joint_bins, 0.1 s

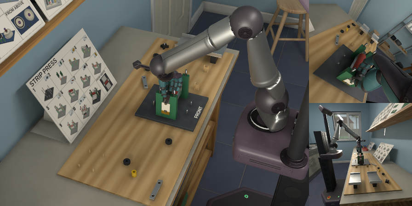R joints -35 24 -26 109 -31 59 117, 462 -23 156, -1 0 -100, 3 -100 0, 24, tips 15 25 124, 21 64 125, 5 64 125, -13 58 122, -27 60 109. Torso joints 654. Base. Camera 15 1202 1237, 28 -70 -66, -93 -38 0

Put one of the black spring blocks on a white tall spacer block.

128 128 128 128 128 128 128 23 128 128 128 128 128 128 128 128 128 128 128 128 128 128 128 128 128 128 128
